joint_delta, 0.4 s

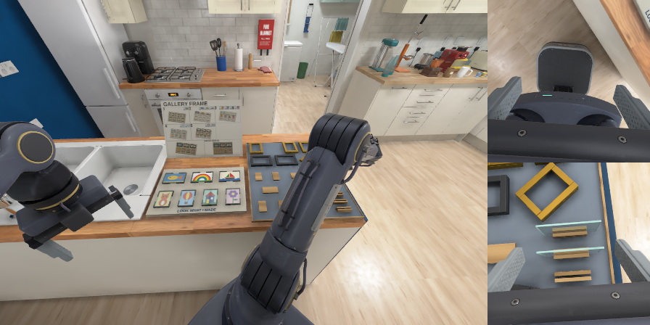R joints 86 19 -16 82 50 46 -81, 93 -773 101, 39 -42 -82, -74 -67 0, 108. L joints -48 24 -5 79 -12 91 44, 377 -6 281, 0 0 -100, 0 -100 0, 110. Torso joints 535. Base. Head -50 42. Camera 25 -66 645, 48 -57 -67, -77 -64 0

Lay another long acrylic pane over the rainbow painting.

R504509505507512489483500 B500500500 E500500
